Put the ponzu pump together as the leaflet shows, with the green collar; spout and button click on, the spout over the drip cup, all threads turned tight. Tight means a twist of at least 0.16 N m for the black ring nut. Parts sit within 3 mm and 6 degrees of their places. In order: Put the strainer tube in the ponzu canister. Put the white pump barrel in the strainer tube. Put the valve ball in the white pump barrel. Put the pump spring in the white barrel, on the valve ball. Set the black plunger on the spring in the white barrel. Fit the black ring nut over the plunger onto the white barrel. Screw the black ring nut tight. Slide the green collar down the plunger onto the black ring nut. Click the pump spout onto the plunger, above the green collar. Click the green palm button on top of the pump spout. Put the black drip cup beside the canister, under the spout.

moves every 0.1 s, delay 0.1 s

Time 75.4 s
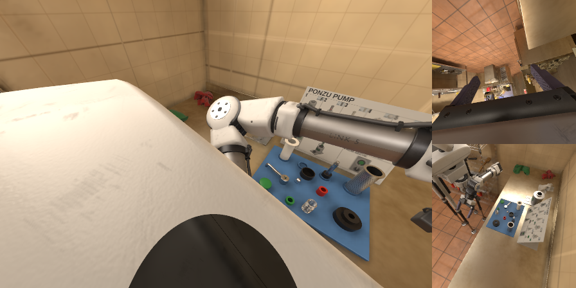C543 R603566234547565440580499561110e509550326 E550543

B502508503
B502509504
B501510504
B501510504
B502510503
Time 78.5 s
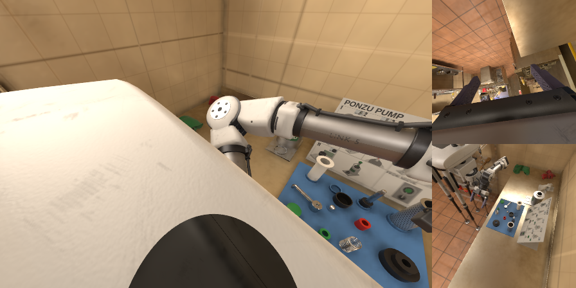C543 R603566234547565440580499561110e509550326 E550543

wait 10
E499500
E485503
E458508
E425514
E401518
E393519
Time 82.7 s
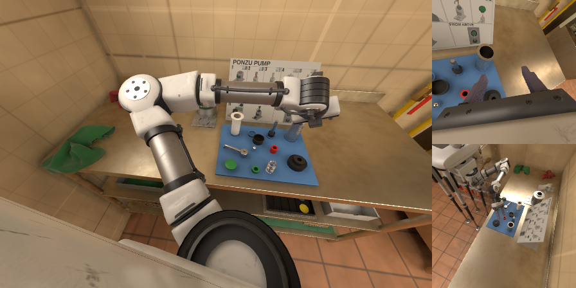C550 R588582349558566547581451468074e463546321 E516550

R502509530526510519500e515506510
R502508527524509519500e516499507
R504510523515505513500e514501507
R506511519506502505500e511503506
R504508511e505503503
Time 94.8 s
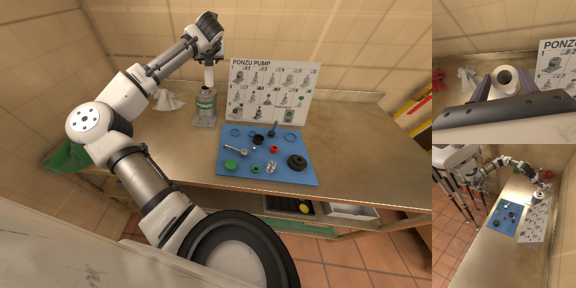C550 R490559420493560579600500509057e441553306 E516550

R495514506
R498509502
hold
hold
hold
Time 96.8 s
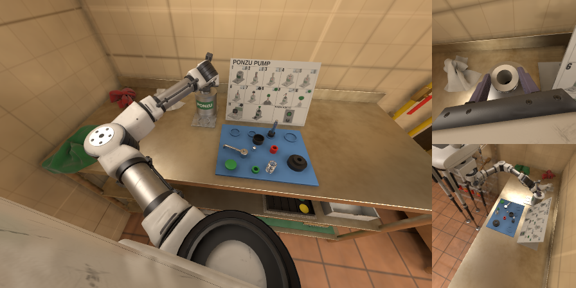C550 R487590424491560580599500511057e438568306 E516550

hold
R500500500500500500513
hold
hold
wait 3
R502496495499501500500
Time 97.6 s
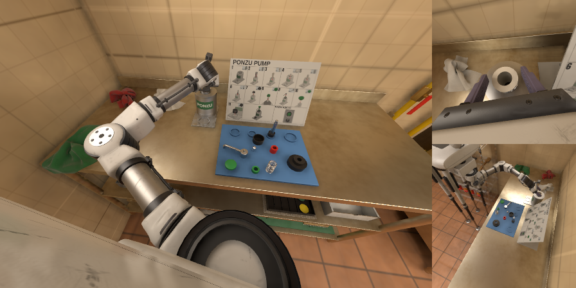C550 R487590424491560580599500511070e438569306 E516550

R504489487499503500500
R512492476499508500500
R524504466499513501500
R533515460498516501500
R536519457497517501500
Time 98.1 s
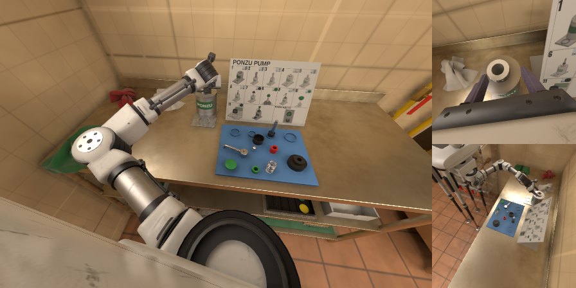C550 R493588414500561579600501499070e434568301 E516550

R536520456497518500500e488509483
R536519455497518500500e489508484
R536519455497518501500e492507487
R536520455497518501500
R536519456497518501500
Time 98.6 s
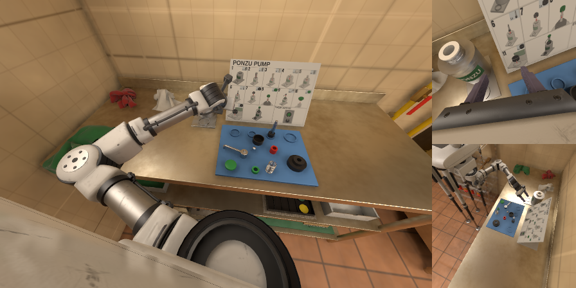C550 R512598390524565572594502467070e428573293 E516550

R536518455497518500500
R535519454497518500500
R535519454498517501500
R535518455498517501500
R534518456497518500500
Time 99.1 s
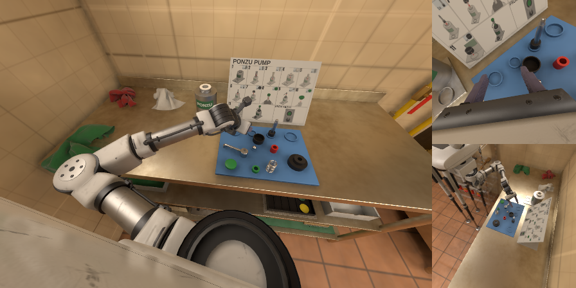C550 R532608365544568558579501438070e426577290 E516550

R528518465497515500500e503505505
R518519481499508500500
R509515492499503500500
R504507498499501500500
R501501500
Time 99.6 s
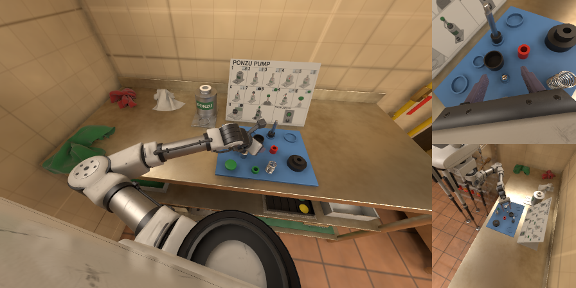C550 R544619350555570545564500423070e427583292 E516550

hold
hold
R500508504500500500460
R500516507500500500460
R500516506500500500460
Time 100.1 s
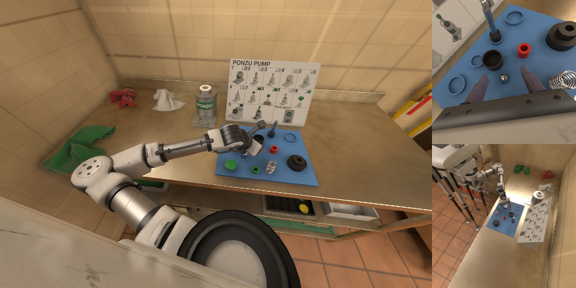C550 R544622352555570545564499423070e428584293 E516550

R501511503
R501506501500500500460
R500502500500500500470
hold
hold
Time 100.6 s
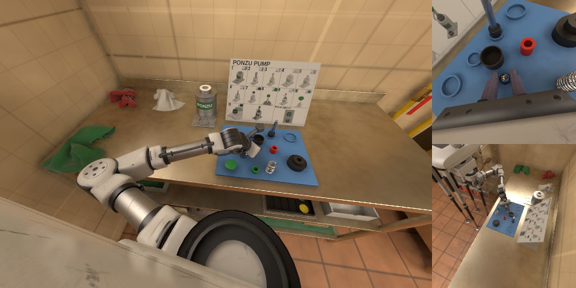C550 R545626353555570545564499423025e428587293 E516550

hold
hold
R500500500500500500489
hold
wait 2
R500493500
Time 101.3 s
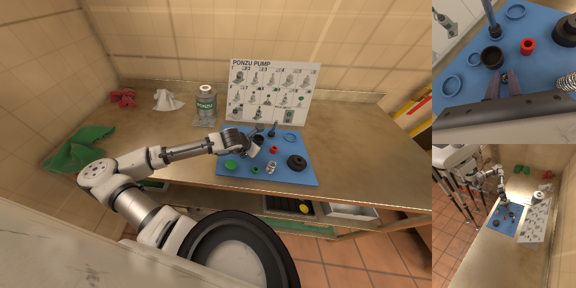C550 R545626353555570545564499423017e428587293 E516550

R500479500
R495469506500496500500
R486465518500489500500
R477469531500484500500
R468476541500482500500
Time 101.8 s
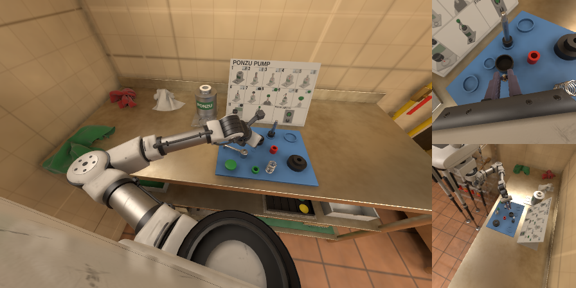C550 R541612358550570551572499430017e428579294 E516550

R463481547500482500500
R461482549500482500500
R462482549501482500500
R462482548501482501500
R461482548500482501500e508483510
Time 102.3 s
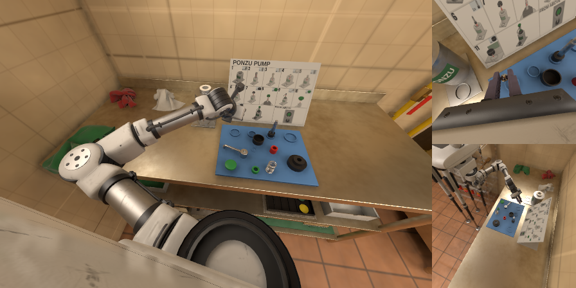C550 R520601383530570564591499458017e428573294 E516550

R461482548500481500500e509482511
R461482548501481500500
R462482547501482501500
R462483547500482501500
R462483547500482501500
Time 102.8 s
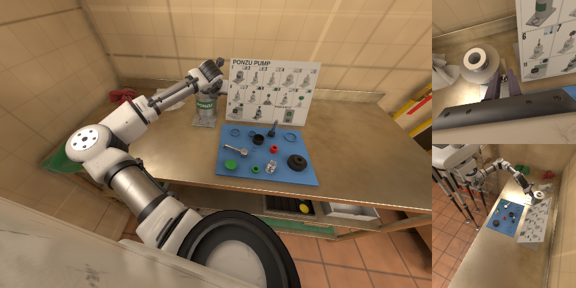C550 R499591409507571571600499491017e434565301 E516550

R468489539501485500500
R479501525501490500500e510496510
R489507512501495501500e504499504
R497504504500498501500
hold
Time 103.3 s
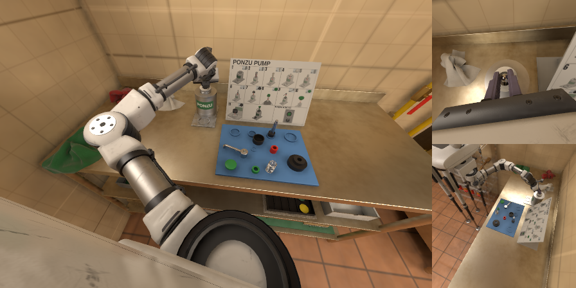C550 R487589424492570571599500511017e441562309 E516550

R500500500500500500500
hold
R500500500500500500527
hold
hold
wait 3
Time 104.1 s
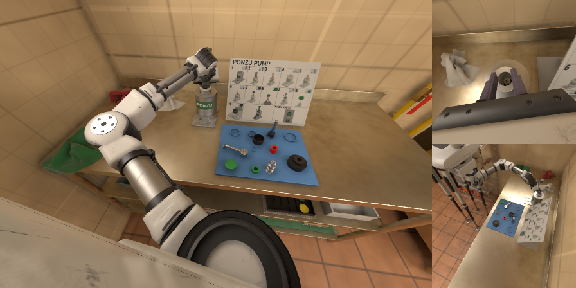C550 R487589424492570571599500512037e441562309 E516550

hold
hold
R501496495500501500500
R503488488499502500500
R511489476497504501500
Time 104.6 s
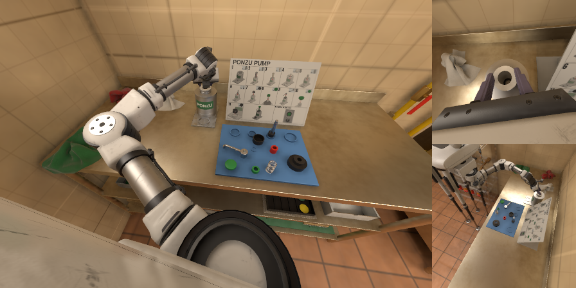C550 R487587423493570571599500511044e441561308 E516550

R524500463495507501500
R531509456494509501500
R533513454493509501500e493495490
R534513453493509502500
R535512453493510502500
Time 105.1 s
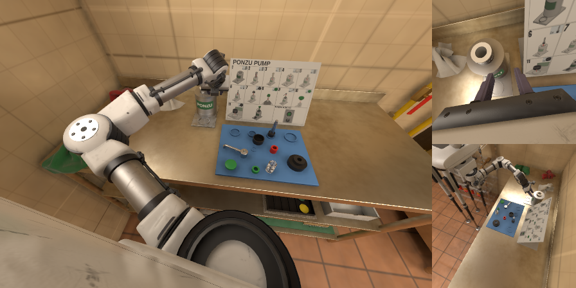C550 R501589401500577564600503497044e437559303 E516550

R534512453492510501500
R534513453492509501500
R534512452493509501500e502496501
R534512452493510501500e504495503
R533512453493510501500e507496506
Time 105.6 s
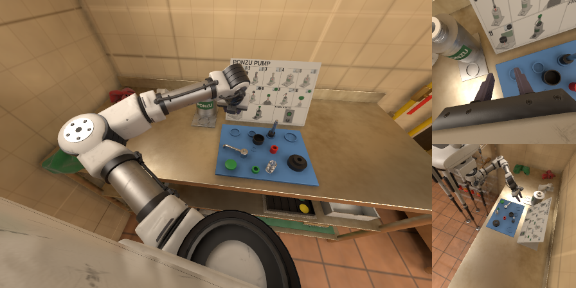C550 R520596376508584553598504479044e436557302 E516550

R534512453493509501500
R534512452493509502500
R533512452493510502500
R533512453493510501500e517497516
R533511453493509501500e520494518
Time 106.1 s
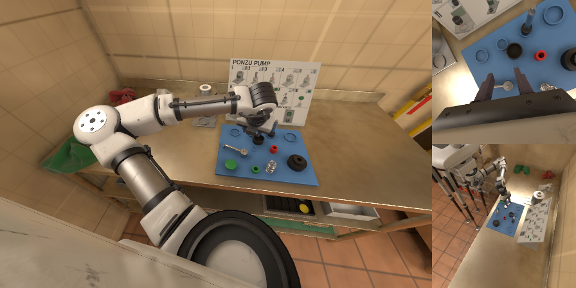C550 R538602350514590540592503461044e441556307 E516550

R533511453493509502500e523495521
R532511453493509502500e527498523
R526513462494508501500e524500519
R517516477496505500500e516503513
R509514490
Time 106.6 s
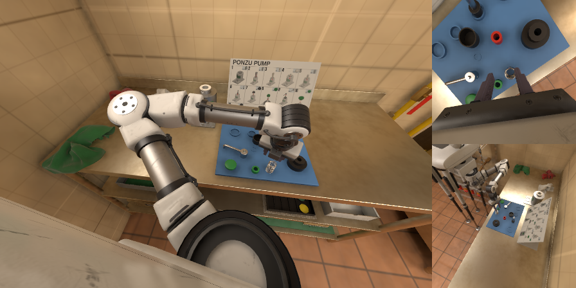C550 R554609327517595528585501447044e453554318 E516550

R503507497499501500500
hold
hold
hold
hold
R501507501
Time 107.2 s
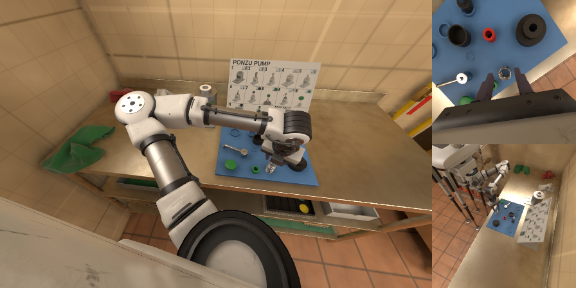C550 R556612325517595526584500446044e456555320 E516550

R501515501
R500517501
R500513501
R500507500
hold
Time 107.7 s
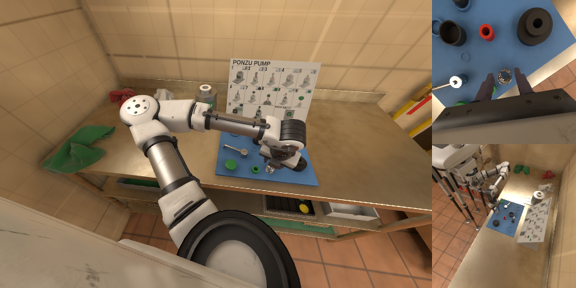C550 R556619326517595526584500446044e456559321 E516550

hold
R500500501
R500500501500500500483
hold
hold
hold
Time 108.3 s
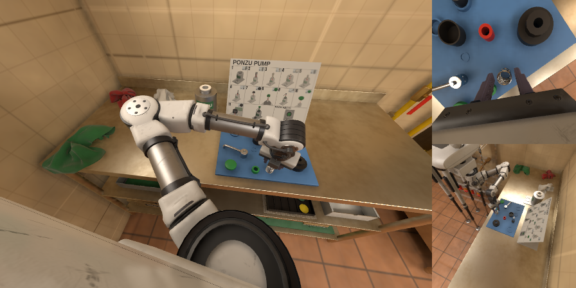C550 R556619326517595526584500446044e456559321 E516550

hold
hold
R500498500
R500488500
R498477503500498500496
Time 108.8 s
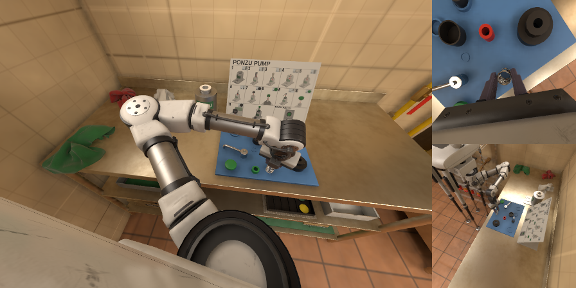C550 R556618326517595526584500446030e456559321 E516550

R488473516500495500500e489487488
R478475531500492500500
R472478541500490500500
R470481545500490500500
R469483545500490500500e484497485
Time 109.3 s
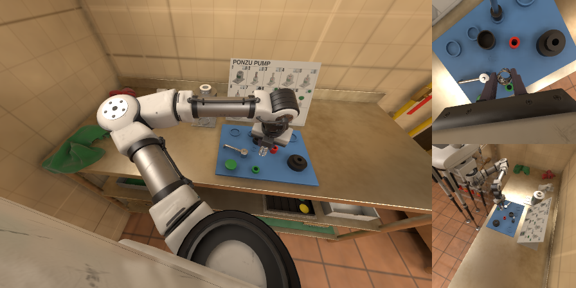C550 R546604340514595528590500457029e449554315 E516550

R468483545501490500500
R468482545501490500500
R469483545500490500500
R469483545500490501500e498494496
R469483545501490501500e501491498
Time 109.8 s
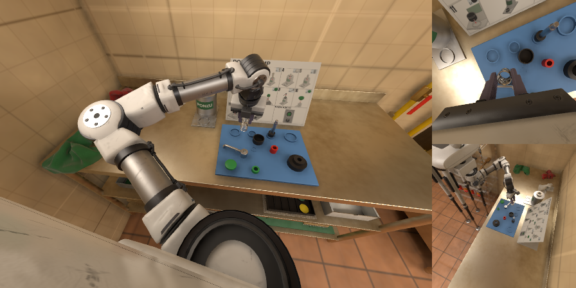C550 R528595365509595529597499475029e443554309 E516550

R469482545501490500500e503492500
R469482545501490500500e506493503
R469483545500490501500e509494506
R468483545500490501500e512494509
R469482545501490500500e514495511
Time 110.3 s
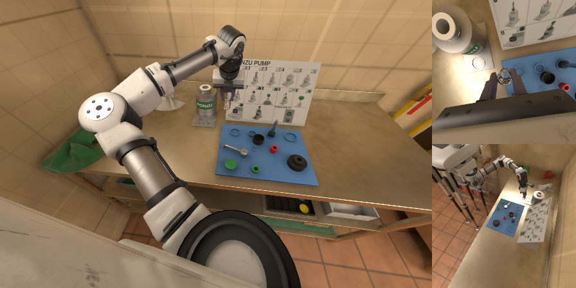C550 R511585389502595530600500493029e446550310 E516550

R469482545501490500500e516494511
R469483545501490501500e521493514
R469483545501490501500e525493516
R470485544501490501500e529495518
R472491541501490501500e532498519
